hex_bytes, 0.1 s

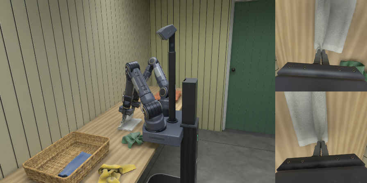R -88 722 1799, -25 96 11, -89 -27 37, 3. L -160 720 1617, -25 96 11, 89 28 -37, 3. Base. Camera 1612, -1 28 96, 100 5 0

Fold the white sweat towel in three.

7FD7AE8227E2812801FFF80985D83382080E7FBFC2800800800
